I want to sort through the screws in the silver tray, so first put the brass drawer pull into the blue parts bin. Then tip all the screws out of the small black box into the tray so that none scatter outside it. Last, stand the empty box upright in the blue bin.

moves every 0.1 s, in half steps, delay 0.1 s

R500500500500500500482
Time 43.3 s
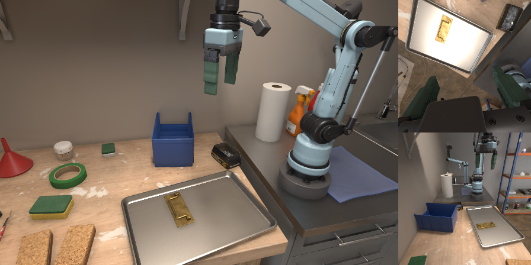C528 R513543393500600500550500586094

R496510498500502500500
R490526495500506500500
R481554490499514498500
R470582483499524498500
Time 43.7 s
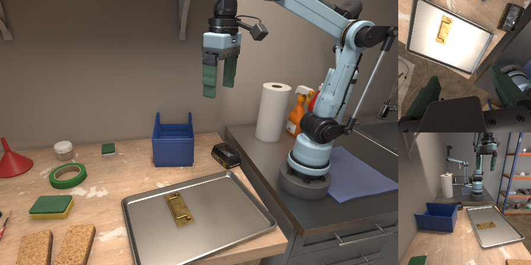C528 R511547392500600500554500584076

R462604480499530498500
R457616477499532498500
R455620475497532497500
R455622475497534497500
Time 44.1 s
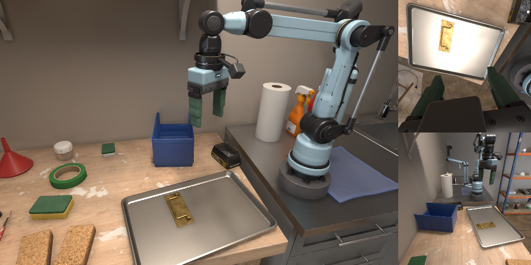C528 R503569388502600499570500572076

R455622475497534497500
R455624475497534500500
R455622475497532500500
R457622477497532500500
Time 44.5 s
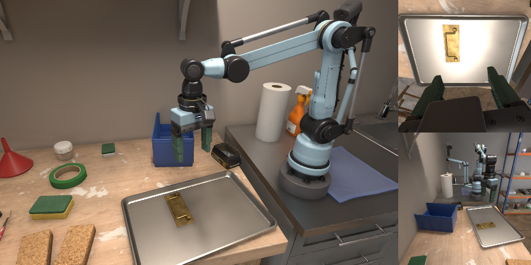C528 R495592384502600497584500554076

R462618480497528500500
R469610485497524500500
R478590490499516498500
R486566493500510500500
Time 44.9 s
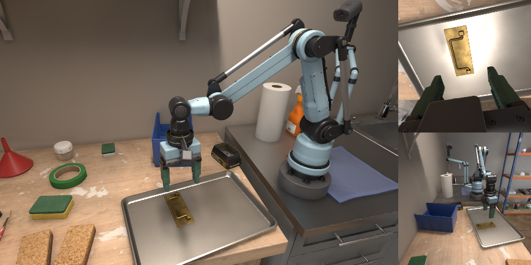C528 R489613380503600495592500540076

R495538497
hold
R500502500
hold
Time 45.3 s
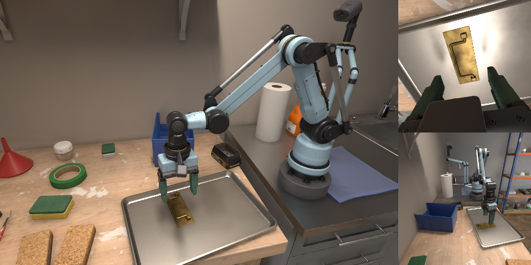C528 R488618380502600495592500538076

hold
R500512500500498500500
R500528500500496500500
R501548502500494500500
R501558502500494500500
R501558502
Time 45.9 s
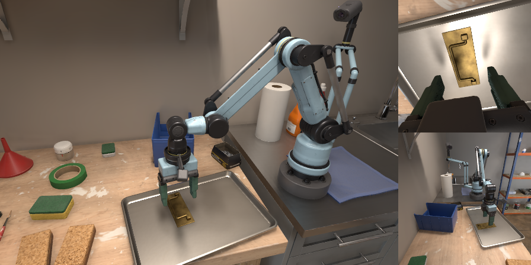C528 R488624380502600495591500541076

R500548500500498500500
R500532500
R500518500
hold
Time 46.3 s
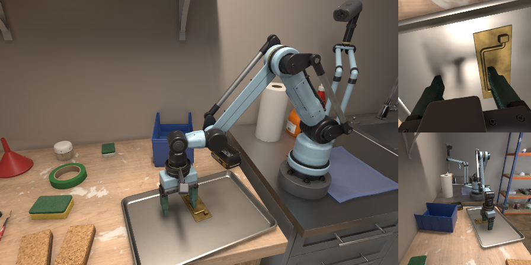C528 R488632380503600495591500542076

hold
R500494500
R503478500
R511452504
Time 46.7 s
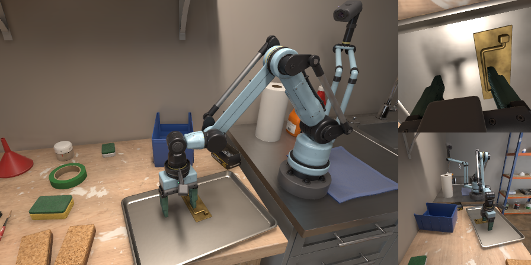C528 R488632380503600496591499542076

R523434509498498501500
R541434518
R553448523500496500500
R552468521
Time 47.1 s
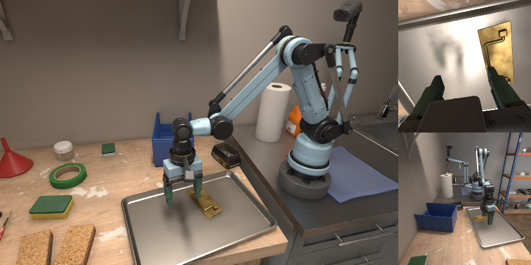C528 R494620382502600495590500543076

R539482515
R521492509
R508498504
hold
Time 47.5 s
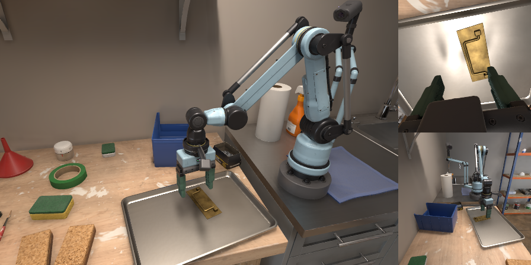C528 R500617385502600495590500544076

hold
hold
R508506504500496500500
R518514509500492500500
R529530512500488500500
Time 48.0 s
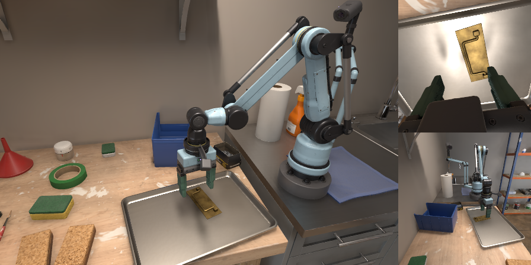C528 R501618385503600495589500545076

R531544515500486500500
R526554512500488500500
R515554508
R507546502
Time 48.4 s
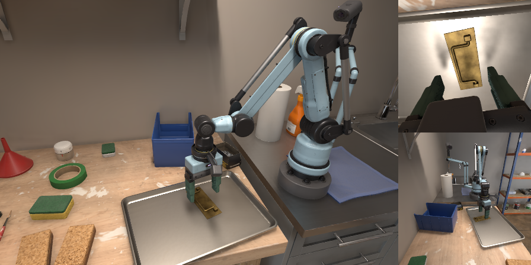C528 R506626388503600495585500552076

R503536500
R500524500
R500514500
R500506500
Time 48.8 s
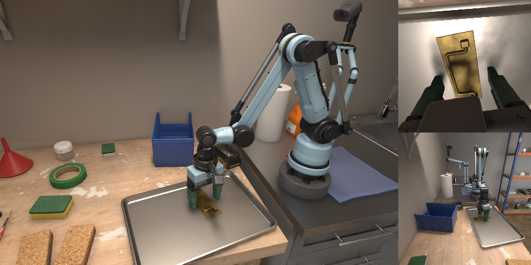C528 R507633388503600495585500552076

hold
hold
R500504500499498498495
hold
hold
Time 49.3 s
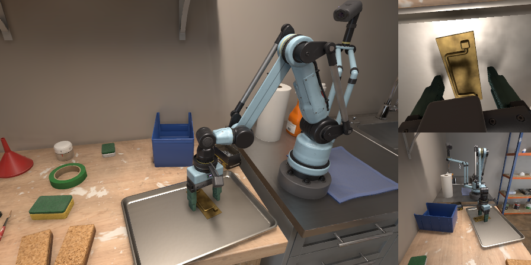C528 R507633388503600495585500553076

R499504498500500500500
R500504500500500500495
hold
R500504500500500500495
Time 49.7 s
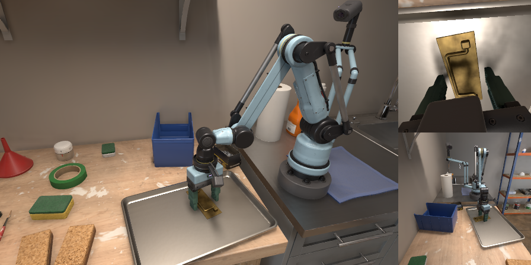C528 R507633388503600495585500553066

hold
R500504500500500500495
hold
R500504500499500498495
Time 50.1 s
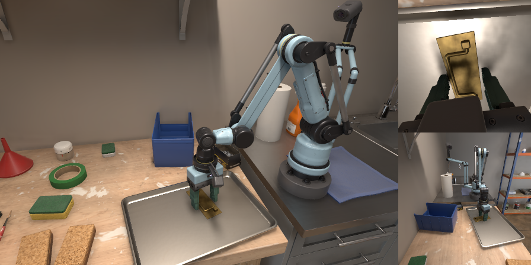C528 R507633388503600495585500553057

hold
R500504500500500500495
hold
R500504500500500500495
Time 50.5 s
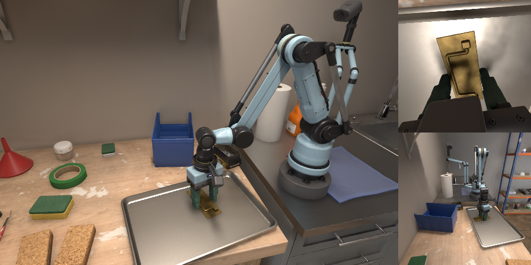C528 R507633388503600495585500553051

hold
R500500500
R500492500
R498474501
R498454504500498500500
R493438514501492502500
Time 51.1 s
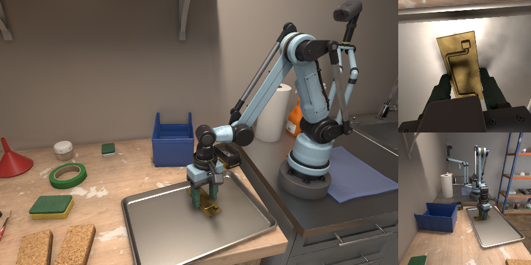C528 R507629388503600495585500553051

R486428527503482503500
R477426543504472505500
R470424557505464506500
R463426571505458509500
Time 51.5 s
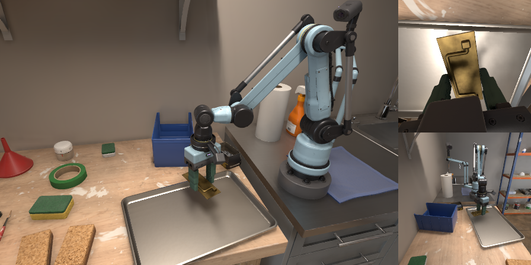C528 R503615395501600497575501566051

R459428579505452509500
R457434586504448507500
R454440591504446507500
R452450598500446506500
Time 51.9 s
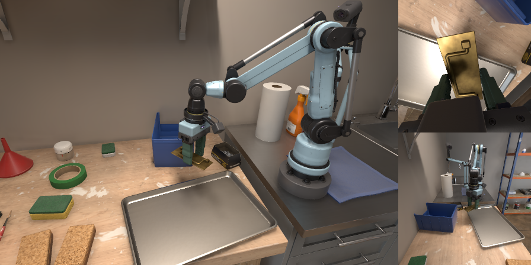C528 R495602411497600499550503587051

R453462603497448503500
R454476607496448498500
R455488611495450497500
R457498610495454494500
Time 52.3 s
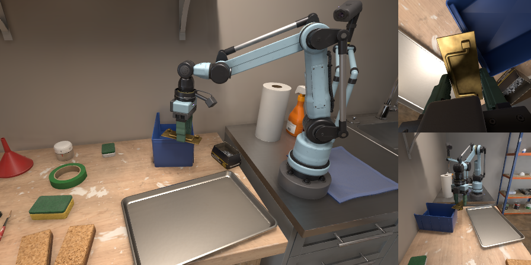C528 R486596431498600495518506598051

R463504605495458491500
R470506588498466491500
R478506563498474494500
R487504537500486497500
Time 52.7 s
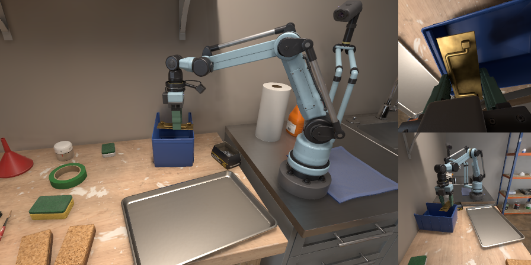C528 R480597449504600492495508600051

hold
R498500504500498500500
hold
hold
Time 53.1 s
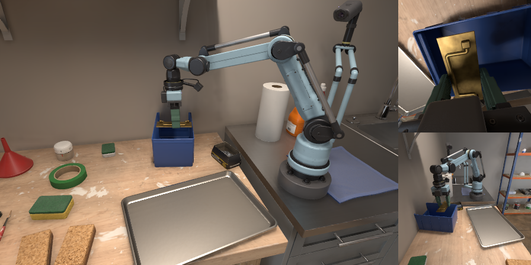C528 R480597451505600492492508599051

R497506500
R496514501
R494532500499498498500
R496550498
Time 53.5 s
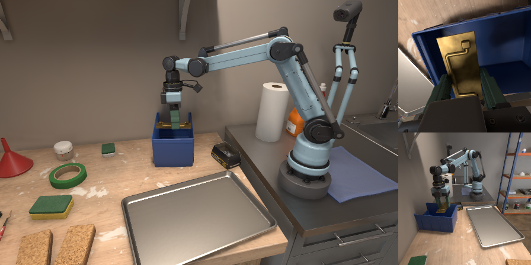C528 R479600451505600492492509599051

R499568496
R500580494
R500584494
R499584496
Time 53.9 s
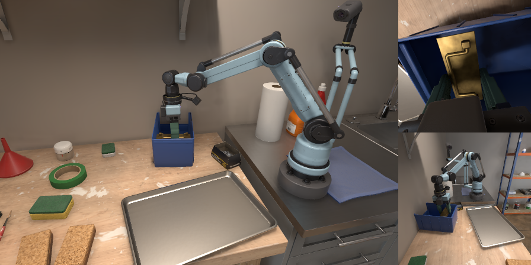C528 R479614450506599491491509599051

R500576497
R502566499
R500552500
R500540500
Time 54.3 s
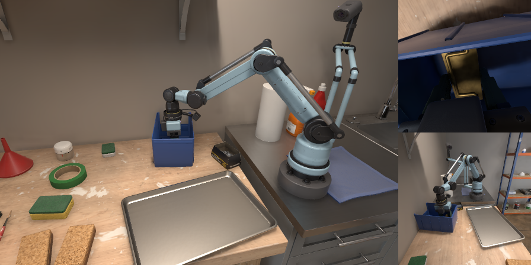C528 R479628449506599491491509599051

R500526500
R500514500
R500506500
hold
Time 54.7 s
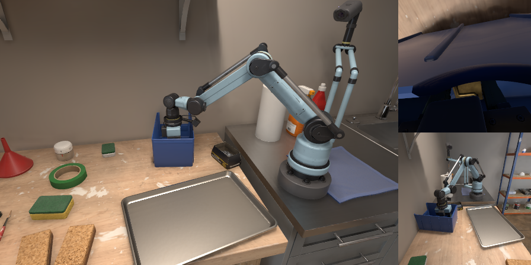C528 R479631449506599491491509599051

hold
hold
R500500500500500500510
R500500500500500500509
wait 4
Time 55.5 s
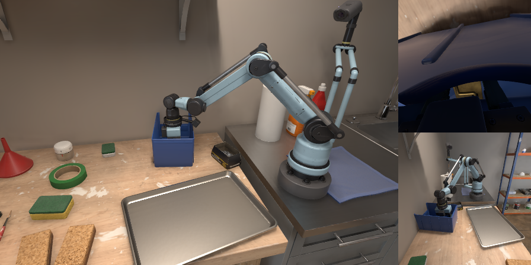C528 R479632449506599491491509599060

R500496500
R500488500
R500474500
R498454501
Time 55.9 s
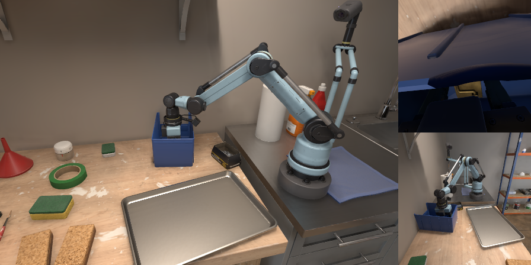C528 R479629449506599491491509599060

R500430503
R500408503
R501392504498498501500
R504386505500494503500
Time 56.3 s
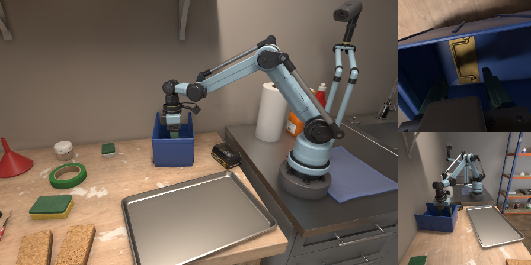C528 R479613450506599491491509599060

R514398507500484506500
R528422505499470508500
R541448505496454511500
R551474501493442514500
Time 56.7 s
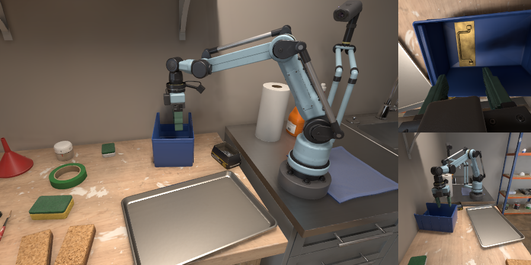C528 R483597451502600491473509596060

R557490502492436515500
R561498501492434515500
R561502501490432513500
R560504499489432512500
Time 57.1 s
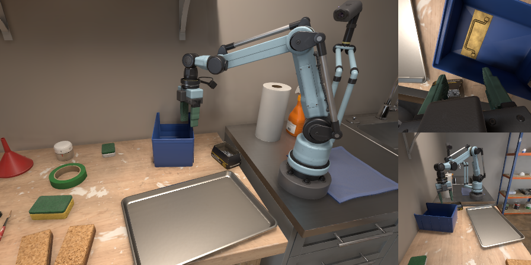C528 R494596451498599485435510576060

R558506501488432510500
R557510499489432509500
R554514502489432509500
R554518502488432508500
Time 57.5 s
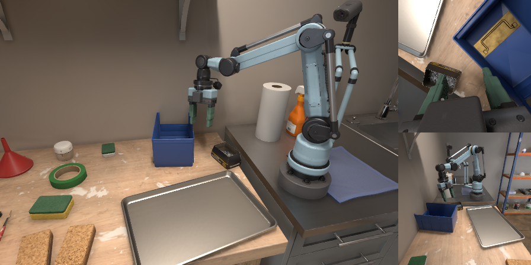C528 R505598451499597477409508540060

R552522503488432508500
R549526503490432506500
R548528504490430506500
R546530505488432505500
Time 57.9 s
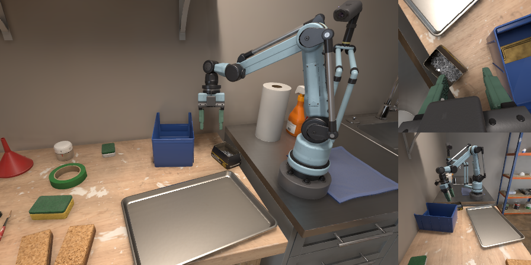C528 R515602452506596471400505495060

R546530505487434503500
R544530505487436503500
R538526505490444501500
R527518504493458501500
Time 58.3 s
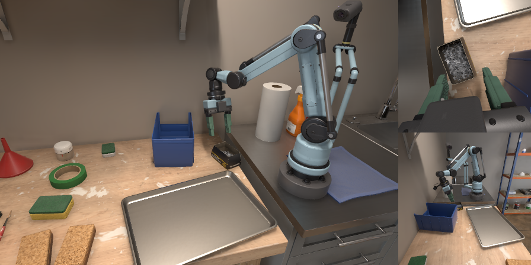C528 R523608452517593468411501455060

R517510501496476501500
R507506502497490500500
R503502500
hold
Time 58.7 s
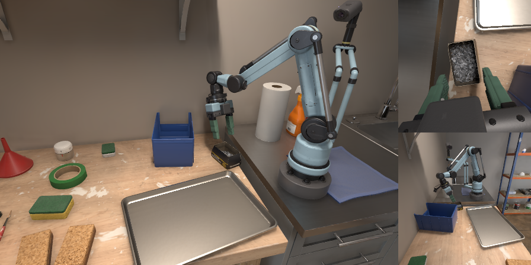C528 R525610453521593468416500446060

hold
hold
R499506498501500502534
R502514496
R505528493500500500500
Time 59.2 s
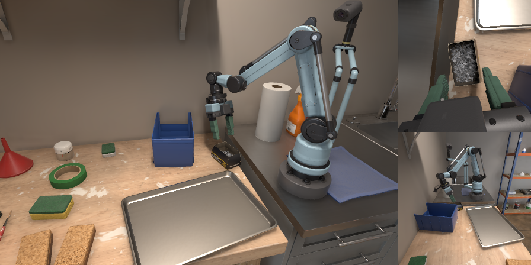C528 R525611452520593469416500446063

R508538491
R510548487
R511554483
R513556481
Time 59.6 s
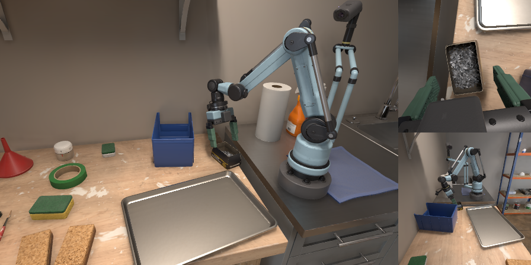C528 R527619450520593468416500446094

R513554478
R513548481
R510540484
R507528489500502500500
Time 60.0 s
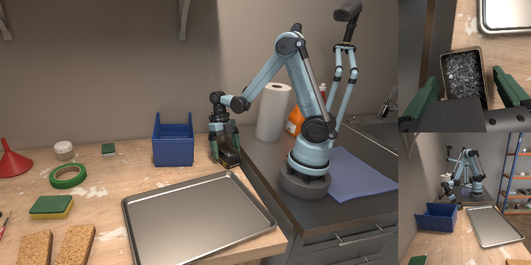C528 R530629446520593468416500446094

R503516495
hold
R500502500
hold
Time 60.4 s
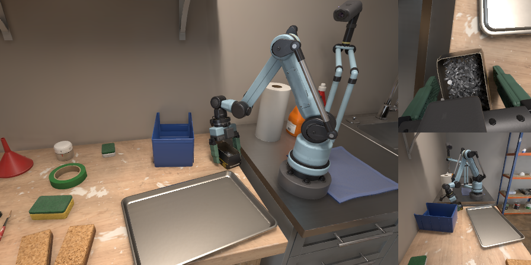C528 R530631446520593468416500446094

hold
R500500500500500500497
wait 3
R500500500500500500497
hold
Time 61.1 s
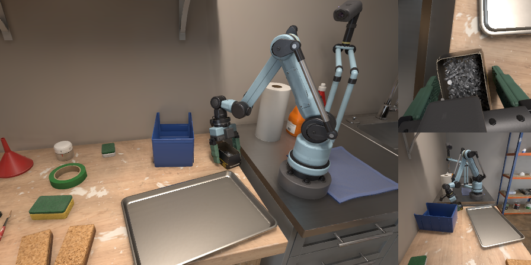C528 R530631446520593468416500446088

R500500500500500500497
hold
R500500500500500500497
hold
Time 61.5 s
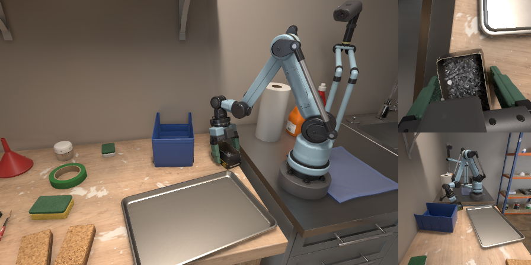C528 R530631446520593468416500446082

R500500500500500500497
hold
R500500500500500500497
hold
